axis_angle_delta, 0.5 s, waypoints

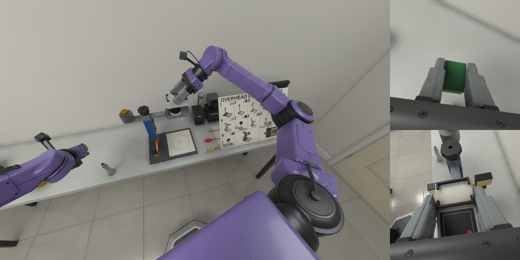R 571 -186 339, 18 76 -63, 97 -24 -1, 56. L 615 251 187, 77 7 -63, 9 -100 0, 31. Base. Camera 120 -37 658, 58 -32 -75, -48 -88 0

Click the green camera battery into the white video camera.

right position: 0.0 0.0 -1.6; rotation: 0.61 -0.66 -0.44 0.3; gripper: 4.5
left position: -0.1 -0.1 0.1; gripper: 2.1
base: 0.0 0.0 0.0
